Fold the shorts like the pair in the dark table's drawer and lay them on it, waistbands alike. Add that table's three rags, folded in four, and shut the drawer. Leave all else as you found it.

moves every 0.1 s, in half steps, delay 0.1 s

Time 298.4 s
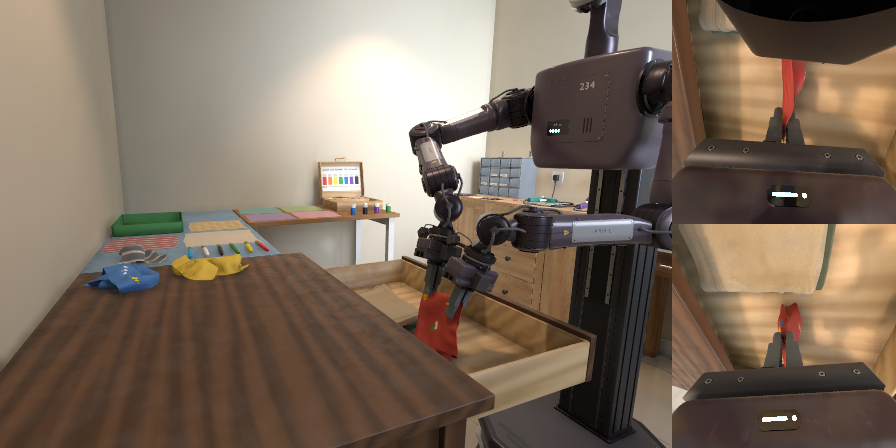C509 R558582473478595476588530537005e571484557 L566588452466594504588530537005e674534447

R529516512502500494500 L530516511502500494500
R530514511502500494500 L529516512502500494500
R529516512502500494500 L529518512502502494500
R528518512502500494500 L529518512502502494500
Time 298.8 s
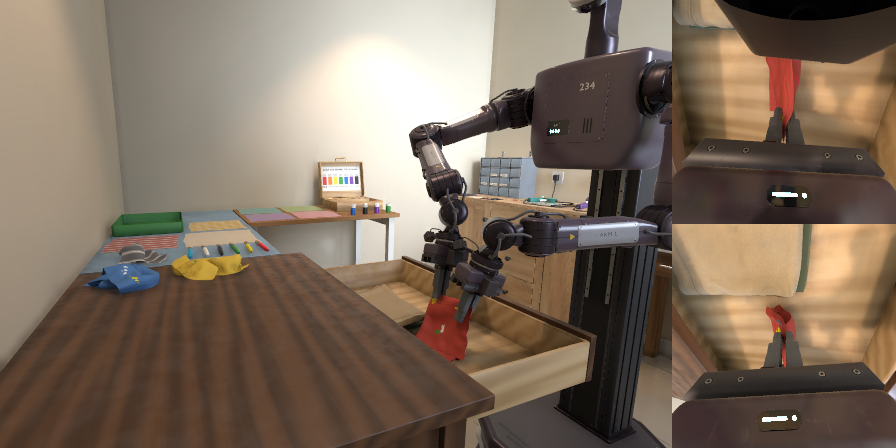C509 R565586475482596478589525537005e572485558 L572592454471595506589525537005e678535449

R528516512502500494500 L528516512502500494500
R528516510502500494500 L530516511502500494500
R528516512502500496500 L530516511502500494500
R526516511502500496500 L528516510502500494500
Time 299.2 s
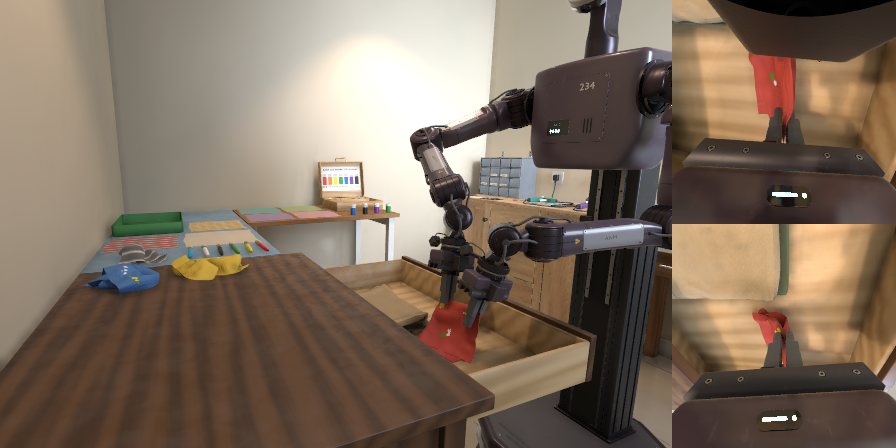C509 R571590478486597479590521538005e573488558 L578596457475596508590521537005e682535450

R526516511502500494500 L526516511502500494500
R526516511502500494500 L526514511502500494500
R524514510502500494500 L526514511502500494500
R524514510502500494500 L526514511502500494500
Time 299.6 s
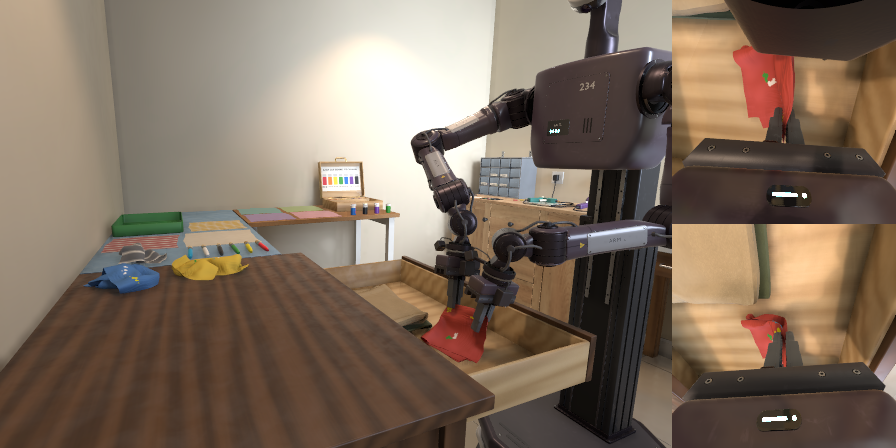C509 R576594480491598481591516538005e574490559 L584600459479597510591516538005e685535451

R523514507502500494500 L524514510
R521512507502500496500 L522514509502500496500
R517508507502500496500e500500496 L517510505502500496500
R513506505 L512506503502500496500
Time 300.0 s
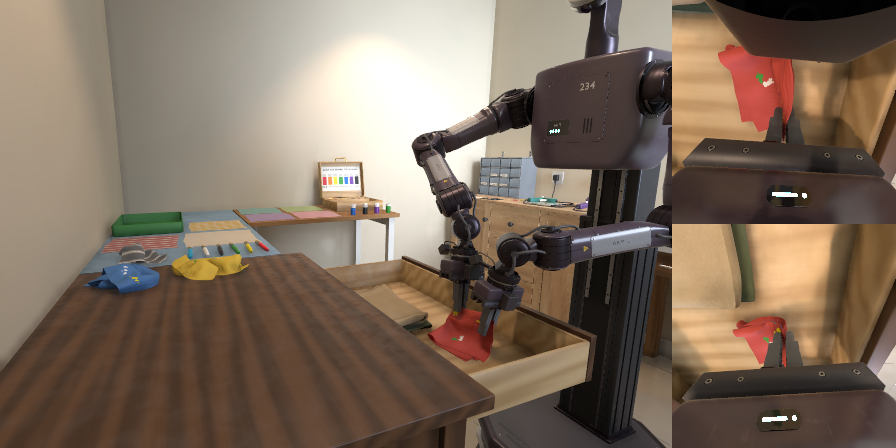C509 R580597482494598482591513538005e574491558 L588603461482598511592513538005e687535452

L507502503
hold
hold
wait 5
R504500502500500500515 L504498502502500501515
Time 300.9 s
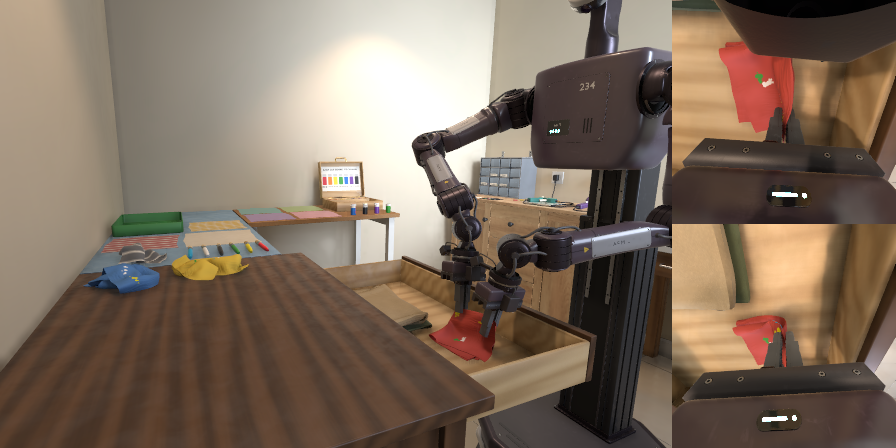C509 R581597482494598482591512539005e574491558 L589603461483598511592512538005e687535452

R507504503 L507498503
R509506504 L509500504
R509506504 L508500501
R507506503 L508500501
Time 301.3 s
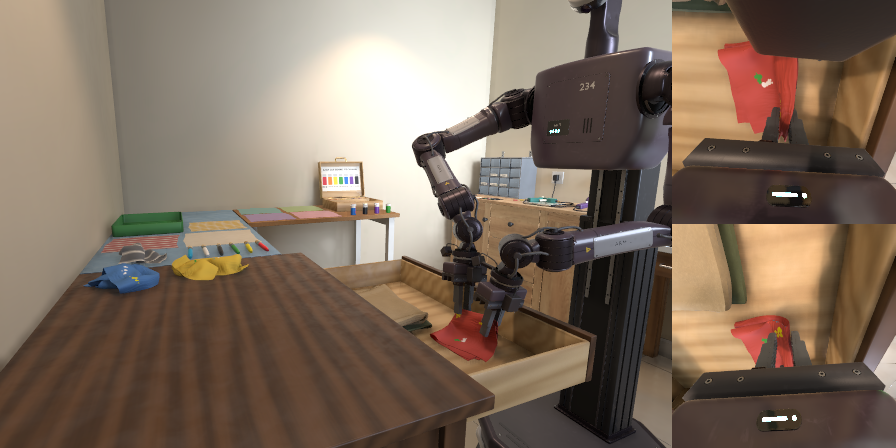C509 R582599483494598482591512539020e575492559 L590603462482598512592512538020e688535453

R509508504 L511498505
R517510505 L517498507
R525512508 L524498510
R526508511 L528498512
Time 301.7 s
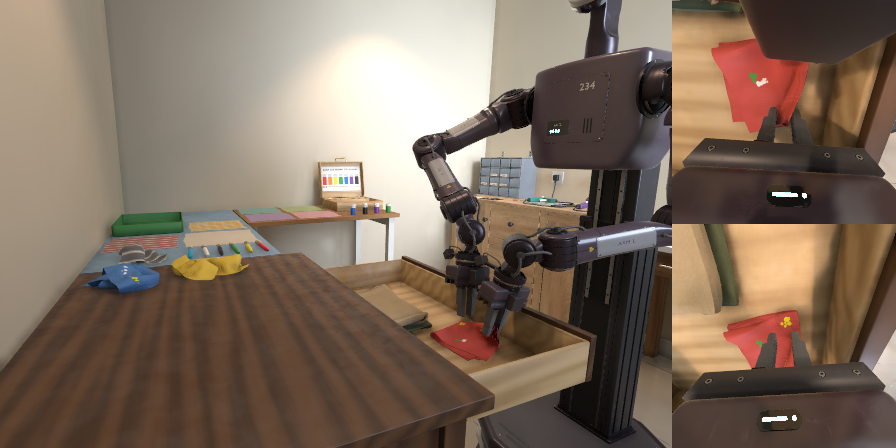C509 R585601484494598483591512538020e575494559 L594603463483598512592512538020e692535453

R526502511 L526498511e523498503
R526498511 L525496508e520496504
R522494509 L521492507e519496501
R517486507 L517486505e516498503
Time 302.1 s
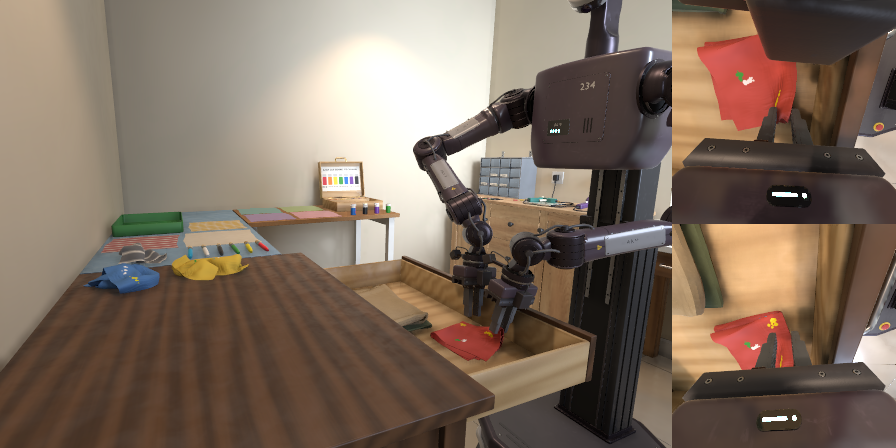C509 R591601486494598482591512539020e576494561 L599602465482598512592512538020e697534453

R512476507 L512478503e512500507
R504460506 L509464499e508498512
R498446506 L502450494e505498519
R491432505 L498438490e496498529
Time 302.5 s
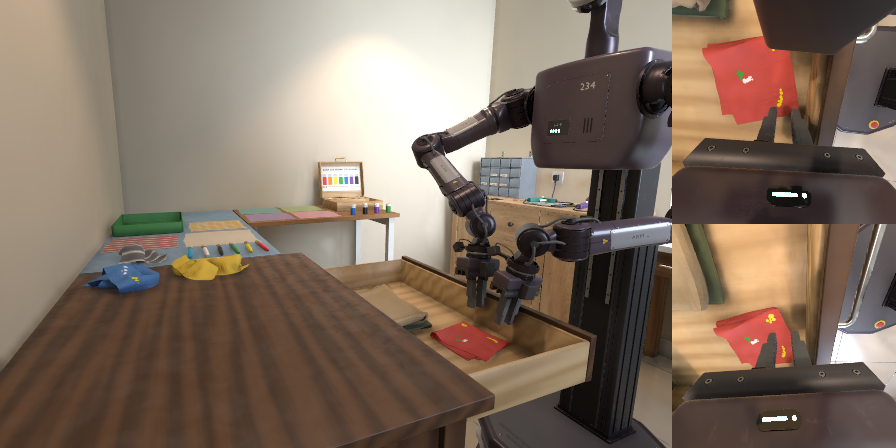C509 R591593487494598482591513538020e574491564 L600594465482598512592512538020e699534456

R490422504 L494432489e490500535
R486420503 L492430488e485500535
R486426503 L493434486e482500532
R488444502 L494450489e482500523
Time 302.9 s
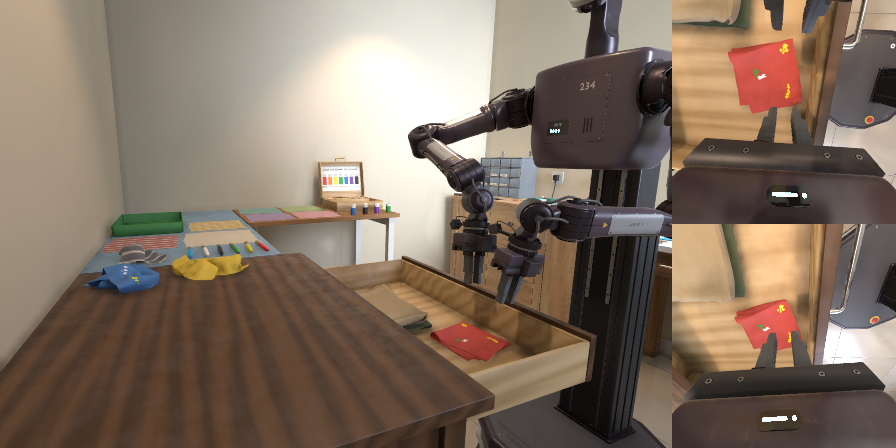C509 R588576488494598482591513538020e572482567 L599579462482598512592512538020e697533464

R493462501 L497468492e484500513
R497482501 L500484496e489500506
L501494498e493500501
Le494500498
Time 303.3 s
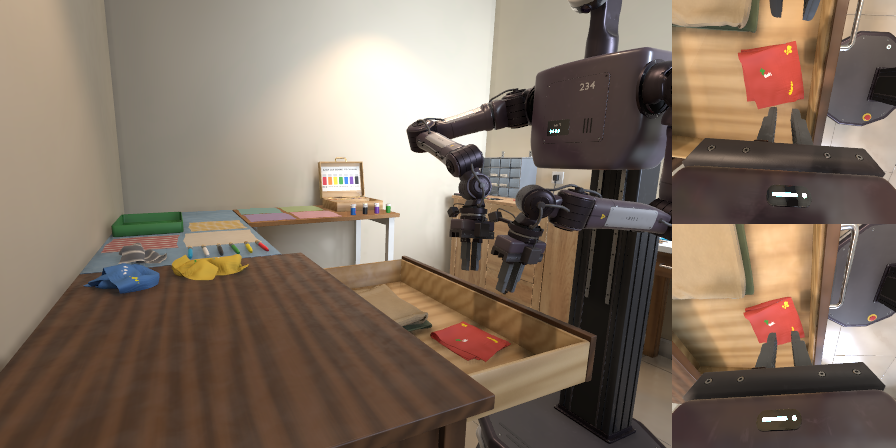C509 R587571488494598482591512538020e571480568 L598575461483598512592512538020e696533466

R503498499
R500498500 L501500498499500502500
R488494502498498504500 L495496487498498506500
R474488504498496506503 L486490472498496510503
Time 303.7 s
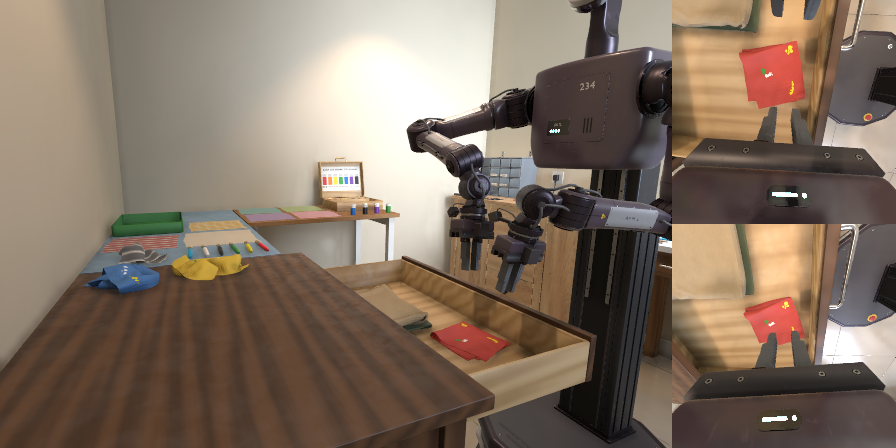C509 R586571489493598482591513539020e571479569 L597575460481597511591514539020e696533465

R460482507496494509500 L477484458497492516500
R446480510495494513504 L470480448498490521505
R441478510495492513500 L467478440499490523500
R439476511494492515503 L465476438498490525500
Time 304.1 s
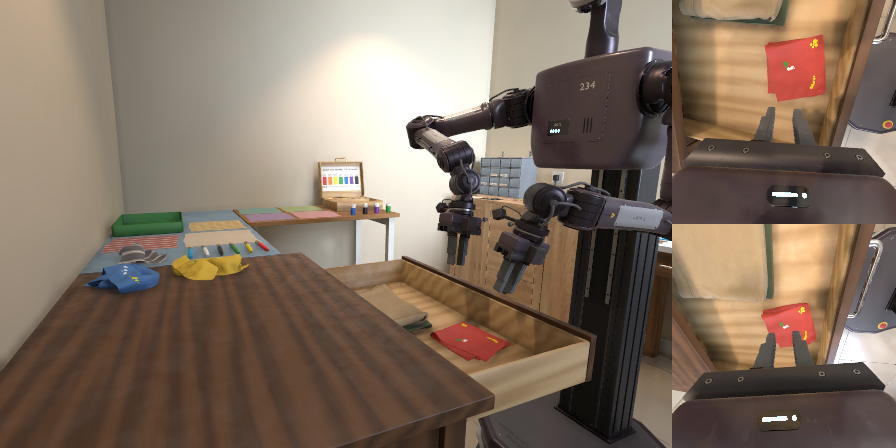C509 R573566491485596477587524544027e572476575 L590570447464593508584529545025e695533466

R437476510494490515500e506478533 L467476438495490526500
R441478510494490515500e506478531 L472474443495490526503e499502491
R444478509494492515500 L479474448495490526500
R448480511494492515504 L485476454497490527500
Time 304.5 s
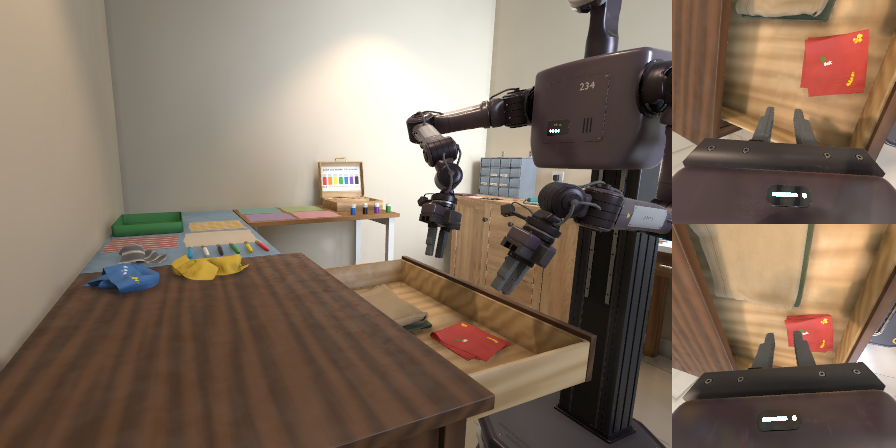C509 R559561493477593472580535548031e573472583 L583565435446584501573547550028e695533465

R449482509494492515500 L491476464501488524500
R456486507495492513500 L498476473502490520500
R474490504496494509500 L500486485501494513500e510500491
L500496496500498504503e515506459
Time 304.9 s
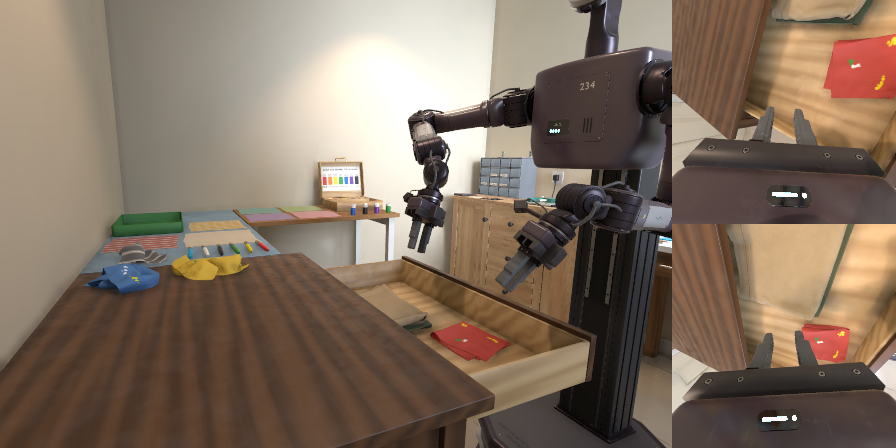C509 R551559495471590467575543551031e576470588 L582561430435576498564555554028e697532467

R503498499500500500500 Le514508445
Le514506445
R496498500499500502500 L503496497504500502500e502504464
R479492504498498506500 L506486492516498504500e471504507
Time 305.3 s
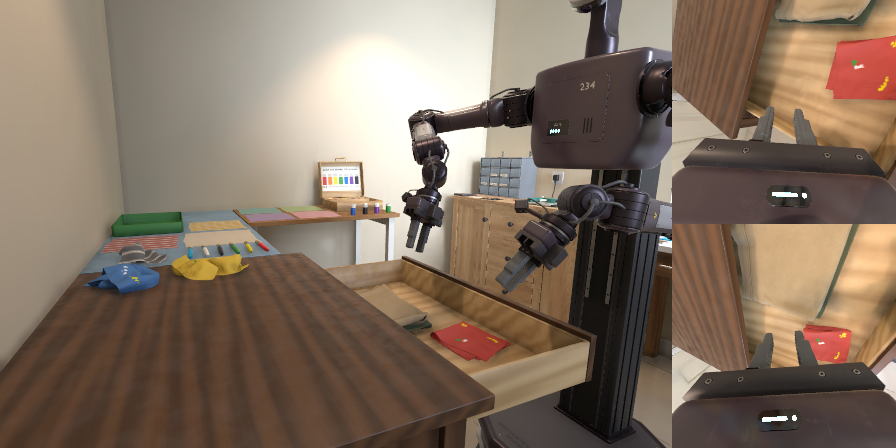C509 R550559495470589467574544551031e576470589 L582560429435576500563554556031e700533457

R464488509497496507503 L507480488524496506500
R457486510496494509500 L509478489526496505500
R458488508496494509500 L509478489528496505500e441504501
R461486505496494509500 L509478489527496507500e467506464
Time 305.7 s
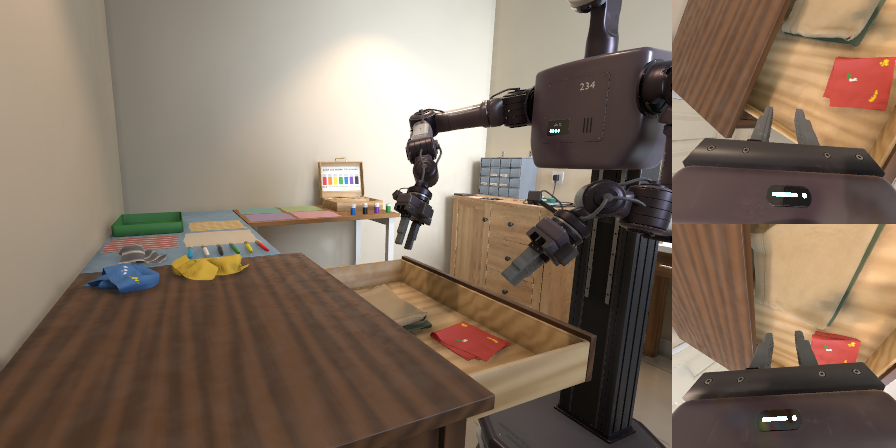C509 R541556497466587463570549552031e577469592 L584556427431572511559545567031e688534462

R464486504496494509503 L510480487528496505503e485506448
R465486505496494509500 L510478487528496505500e496504442
R462488508496496509500 L511476489526496505504e509502443
R465490507496496509500 L510478491526496505500e519500445
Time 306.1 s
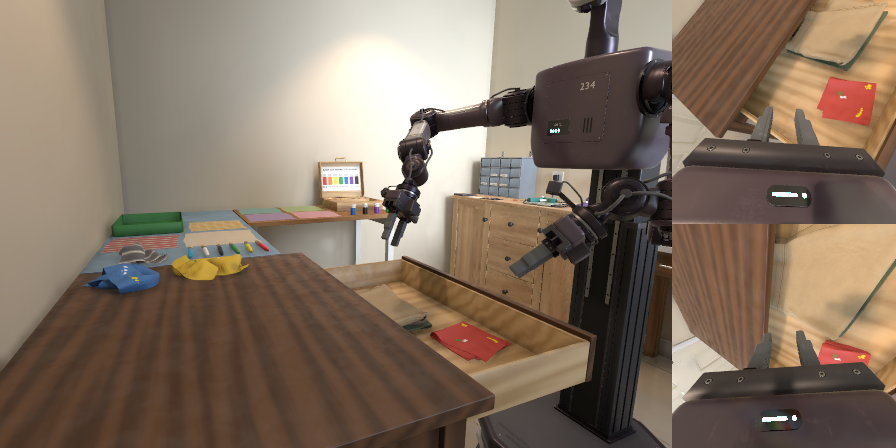C509 R532554498462583459564555554034e579468594 L585551424428565523555533577031e688535451

R467488506496494509503 L509476493527496507505e524498449
R469488506496494509500 L511476494527496507500e523496460
R470490505496494509500 L510478496527494507500e520496469
R472492505496494509500 L510478498527494507500e522494474
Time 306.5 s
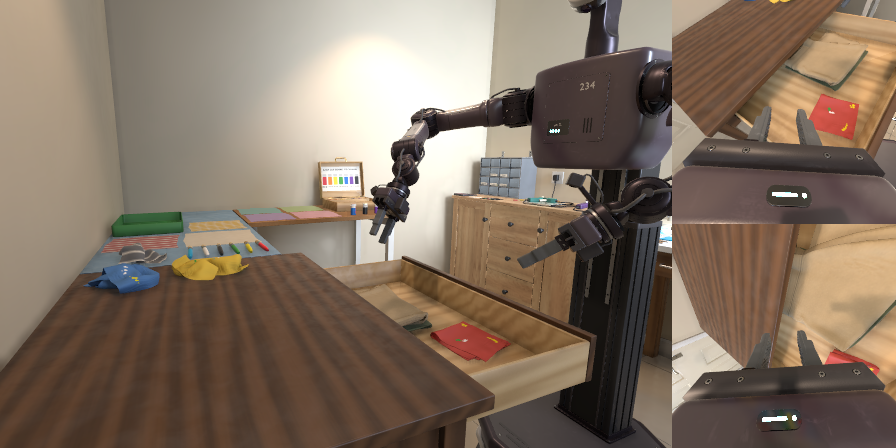C509 R525552499459579455557561555037e580468596 L587546423424556533550518585036e693534442

R474494504496496509500 L511478500526496506500e523494475
R477494503497496507500 L511478500524496506500e525492478
R483496504497496507503 L510482502522496505500e523494481
R488496502498496506500 L509486504517498505500e518494488
